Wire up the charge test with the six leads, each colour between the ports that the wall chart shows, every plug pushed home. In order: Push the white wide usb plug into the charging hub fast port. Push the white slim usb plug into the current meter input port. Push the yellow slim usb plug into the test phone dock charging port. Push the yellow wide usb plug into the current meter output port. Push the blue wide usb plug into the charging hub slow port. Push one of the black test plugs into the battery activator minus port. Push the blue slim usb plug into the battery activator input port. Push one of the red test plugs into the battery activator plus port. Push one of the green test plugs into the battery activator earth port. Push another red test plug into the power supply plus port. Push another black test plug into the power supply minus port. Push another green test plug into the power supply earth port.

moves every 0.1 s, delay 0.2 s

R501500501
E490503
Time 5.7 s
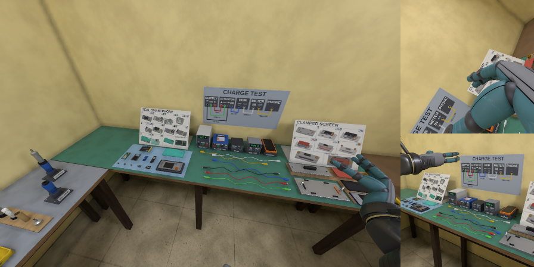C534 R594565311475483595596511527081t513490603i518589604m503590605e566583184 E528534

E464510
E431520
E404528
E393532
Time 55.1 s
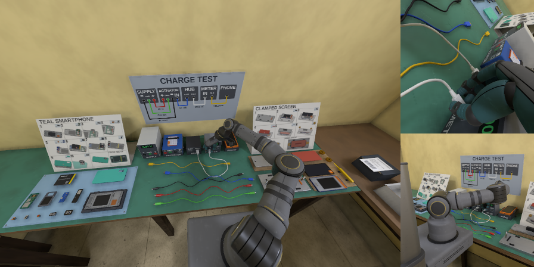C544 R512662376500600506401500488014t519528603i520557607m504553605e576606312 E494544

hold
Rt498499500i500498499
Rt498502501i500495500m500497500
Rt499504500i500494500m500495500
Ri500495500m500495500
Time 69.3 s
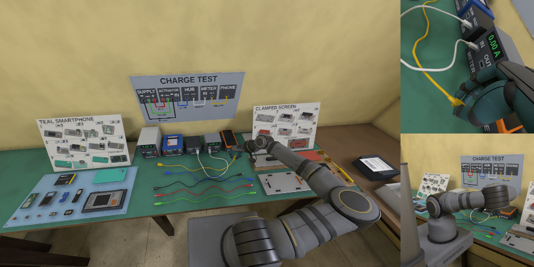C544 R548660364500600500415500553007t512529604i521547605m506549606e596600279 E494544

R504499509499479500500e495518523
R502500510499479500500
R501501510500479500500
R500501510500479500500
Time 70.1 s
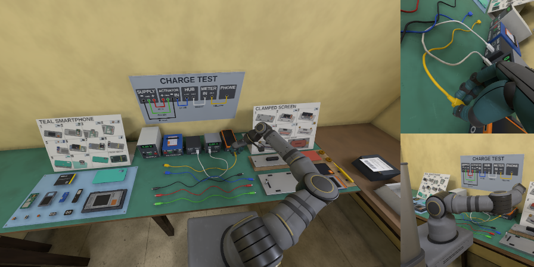C544 R549660371500600500400500500007t512529604i521547605m506549606e589609297 E494544

R499503516500491500500
R499503515
R499502510
hold
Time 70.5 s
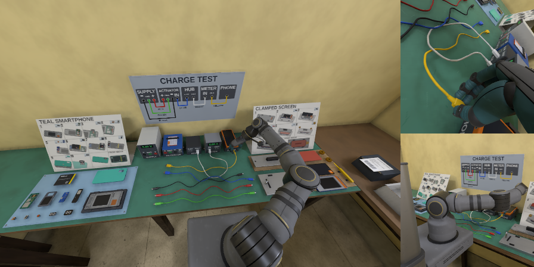C544 R549661376499600499401499486007t512529604i521547605m506549606e583611306 E494544

hold
hold
R500499501500505499500
R500499503500509499500
R500499503501511500500
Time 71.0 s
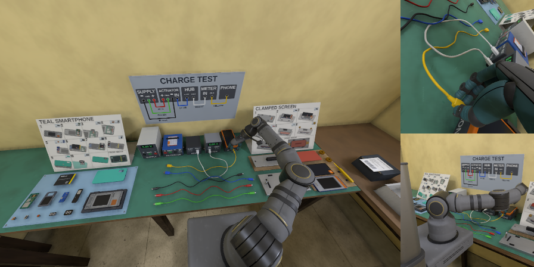C544 R549661377500600500401500487007t512529604i521547605m506549606e582611306 E494544

R500500504501511500500
R500500504
R499499504500503500500
R499499503
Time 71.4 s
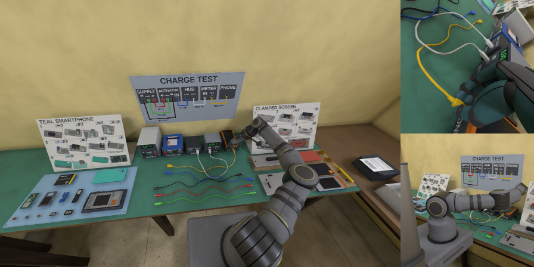C544 R549661379500600500400500500007t512529604i521547605m506549606e584610304 E494544

R500499502
hold
R500502501e500504500
R499501501e500504500
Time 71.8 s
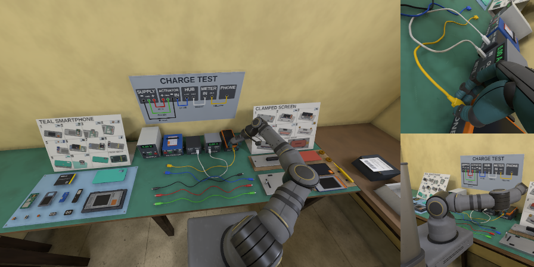C544 R549661380500600500400500501007t512529604i521547605m506549606e584610305 E494544

R499499502
R499499502
hold
R500501502
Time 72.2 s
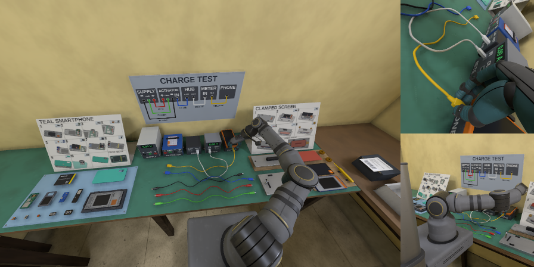C544 R549661380500600500400500501007t512529604i521547605m506549606e583611305 E494544

R501500503t505524490
Rm499491496
hold
Rt504523490
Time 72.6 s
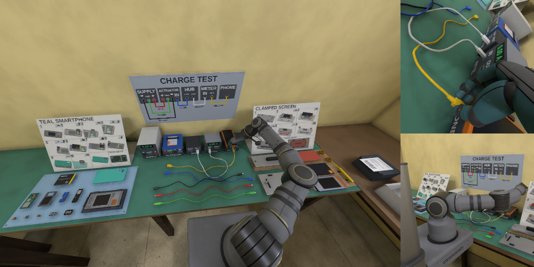C544 R549661380500600500400500501007t513529604i521548605m506549606e583611306 E494544

Rm498490496
hold
R500500502
R500500504
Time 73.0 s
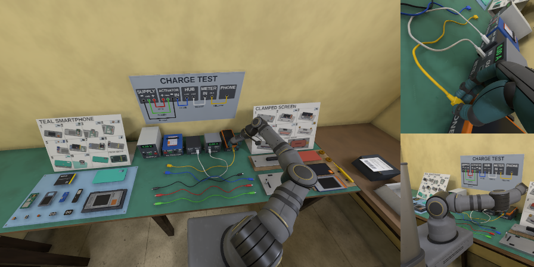C544 R549661380500600500400500501007t514530604i521548605m506550606e583611306 E494544

R500500506
R500500507
R501500507
R501500507
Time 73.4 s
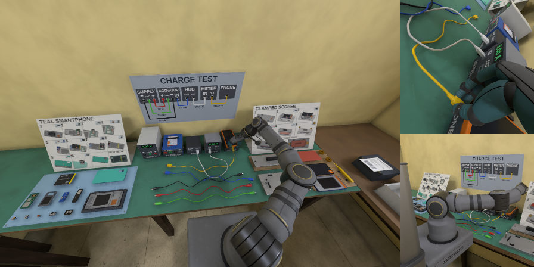C544 R549661381500600500400500501007t515530604i522549605m506550606e582611307 E494544

R501501506
R501501506502501500500
R501501506503501500500
R501500506504500500500
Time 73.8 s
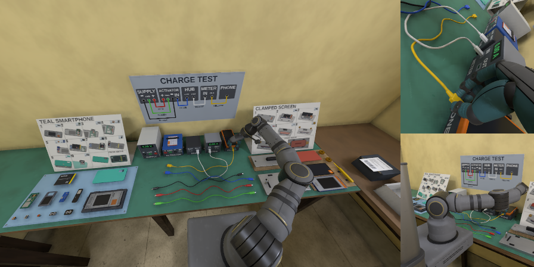C544 R549661383500600500400500501007t518531604i522550606m506550606e582611308 E494544

R500501506504500500500
hold
Rt498522490
R501501503t495522490
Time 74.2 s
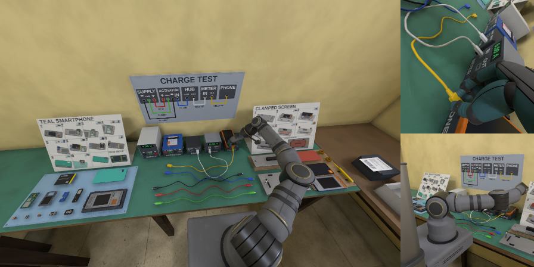C544 R549661383500600504400500501007t519531604i522550606m506549606e583611307 E494544

R501501501
R501501499m499493497
R500500498i497488495
R500500498t496523489
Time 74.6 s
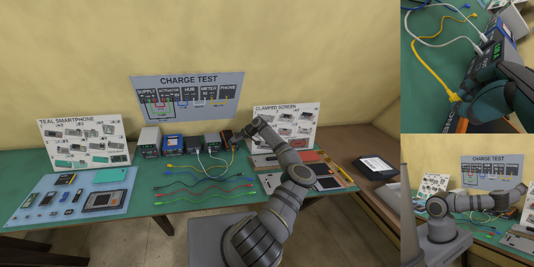C544 R549661382500600504400500501007t517531604i522550606m506549606e584611306 E494544

hold
hold
hold
hold
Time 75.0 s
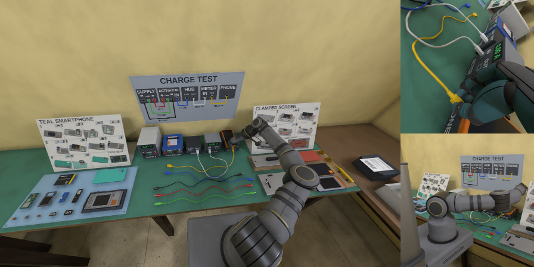C544 R549661381500600505400500502007t515531604i522550605m505550607e584611304 E494544

hold
R500500499
hold
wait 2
Rt501512496i499494498m500496499
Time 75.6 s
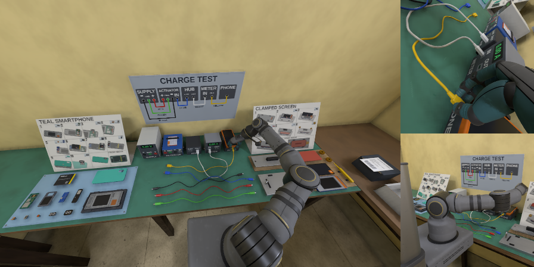C544 R549661381500600505400500502007t515531604i522550605m505550607e584611304 E494544

R499500500t501500500i500499500m500499500
Rt500499500i500501500m500501500
R500500500500499500500t499499500i500502500m500502500
R501500499500493500500t499499500i500502500m500503500
R501501498500488500500t499498500i500503500m500503500
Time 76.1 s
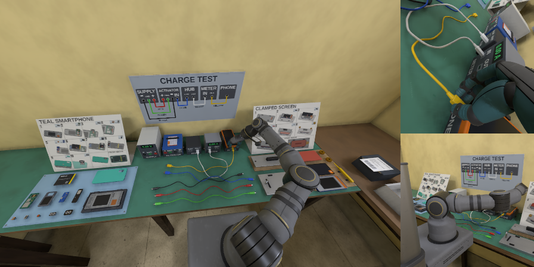C544 R549661381500600505400500501011t515528604i522552606m505552607e584611304 E494544

R501501498500489500500t499495500i499505500m500505499
Rt498495500i498503500m500503499
hold
Rm500500499
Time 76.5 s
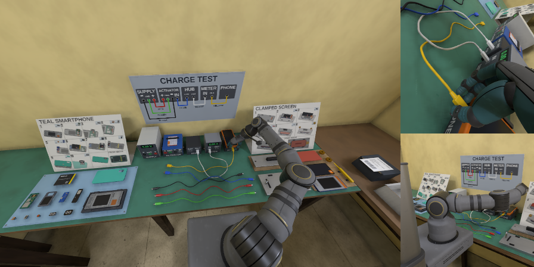C544 R549661380499600505401499489019t514525604i521556606m505556606e582611306 E494544

hold
Rt499502500i500496499m500496499
Rt500504501i500493500m500495500
Rt500504500m500495500
Rt500504500i500499500m500495500
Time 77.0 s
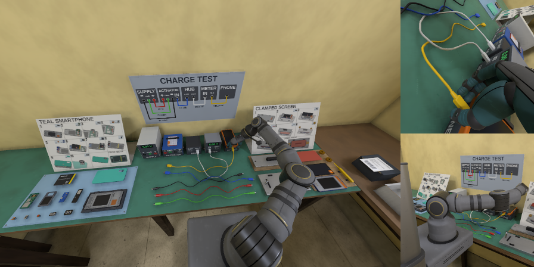C544 R549661380499600505401500489017t513525604i520554605m505553605e582611307 E494544

Rt500505500m500495500
Rm500495500
Rt500504499i499496499m500497499
Rt501514494i498491497m499492495
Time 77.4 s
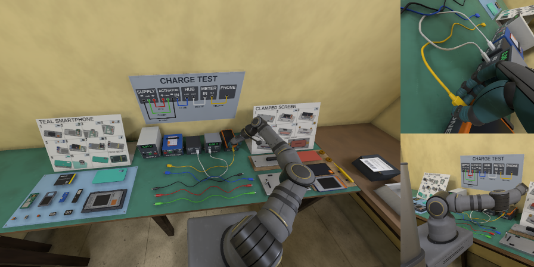C544 R549661380499600505401500489011t513528605i520552605m506550606e582611307 E494544

R500500500t502523489i498486495m499488493
Rt503526487i498486495m499486492
hold
hold
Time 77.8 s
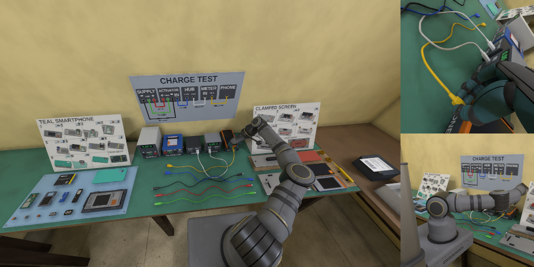C544 R549662380499600505401500489007t513530604i521549605m506549605e582611307 E494544

hold
Rt503526488i497488495
hold
hold
Rt504526488
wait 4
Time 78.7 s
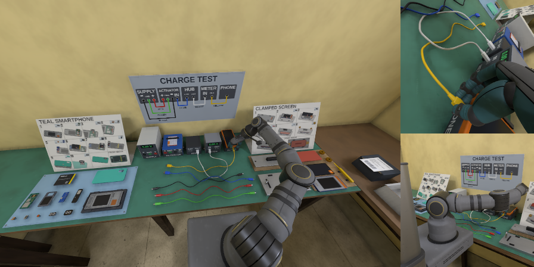C544 R549662380499600505401500489007t514529604i521549605m508549605e582611306 E494544

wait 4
R500499502
R501499504500500499500
R501499506
R501499507
R500500508
R501500508
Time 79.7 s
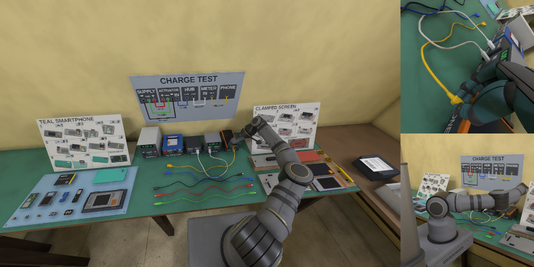C544 R549661382500600504401500489007t515530604i521549605m508549605e581611308 E494544

R501500508
R501500507
hold
R500501506
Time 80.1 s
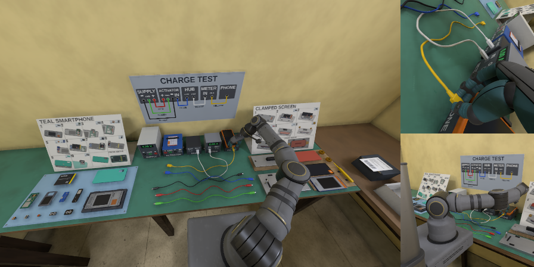C544 R549661383500600504401500489007t517531604i521550605m509550605e580611310 E494544

hold
R500501505
R500500502
R500500499
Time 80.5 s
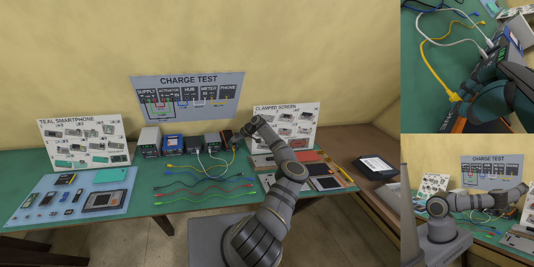C544 R549661384500600504401500489007t518531604i521550605m509549605e579612310 E494544

R500500498
R500500497
R500500497
hold
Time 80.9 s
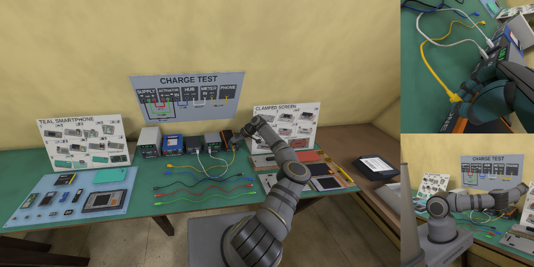C544 R549661382500600504401500489007t517530604i521550605m508549605e581611308 E494544

hold
R499500499t501519492i498490496m497489495
Rt500507498i499497499m499496499
R500499499t500499500i500501500m500501500
R500497498i500502500m501502500
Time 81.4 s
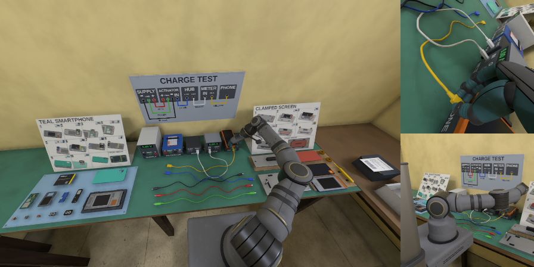C544 R549661382500600505401500489008t516529604i521549605m507549605e581611308 E494544

R501492496t500499500i500502500m501502500e503500498
R501486493t500499500i500503500m501502500
R502480485t500497500i500503500m500503500
R502477477500502500500t499497500i500502500m499503500
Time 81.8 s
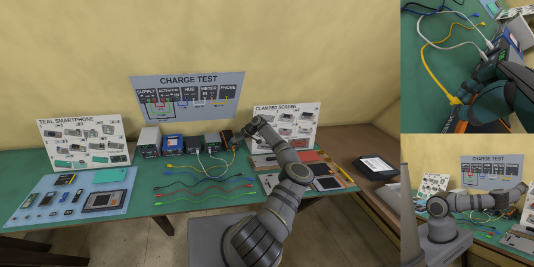C544 R549659381500600505401501489012t515528604i521552605m509552605e582611307 E494544

R500479469499508501500t498498500m498502500
R495484466499515501500t498499500m498501500
R484490468499520501500i499500500m498500500e521488460
R473494473499521501500e515488465
